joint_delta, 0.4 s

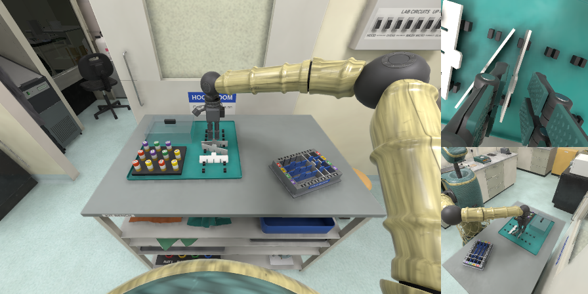R joints 111 10 71 88 112 76 -30, 738 162 84, 0 0 -100, 98 21 0, 24. Torso joints 557. Head 11 42. Camera 133 16 553, 73 14 -66, 19 -98 0

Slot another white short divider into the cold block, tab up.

R486499490504487484505500 E500500
